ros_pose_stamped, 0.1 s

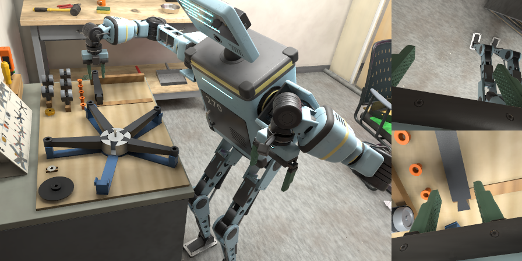R 354 -602 127, -1 1 -100, -95 32 1, 47. L 297 398 274, 0 0 -100, 0 -100 0, 110. Base. Camera 957 823 930, -54 -61 -58, -79 60 9
right_pose: {position: {x: 0.3544, y: -0.6021, z: 0.1273}, orientation: {x: 0.585, y: -0.811, z: -0.007, w: 0.001}}
right_gripper: {position: 0.0465}
left_pose: {position: {x: 0.2972, y: 0.3978, z: 0.2743}, orientation: {x: 1.000, y: 0.000, z: 0.000, w: 0.001}}
left_gripper: {position: 0.1100}
base: {forward: 0.0000, left: 0.0000, turn_left: 0.000}

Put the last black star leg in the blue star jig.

right_pose: {position: {x: 0.3521, y: -0.6059, z: 0.1163}, orientation: {x: 0.581, y: -0.814, z: -0.004, w: 0.001}}
left_pose: {position: {x: 0.2974, y: 0.3980, z: 0.2752}, orientation: {x: 1.000, y: 0.001, z: 0.000, w: 0.000}}
base: {forward: 0.0001, left: 0.0000, turn_left: 0.000}
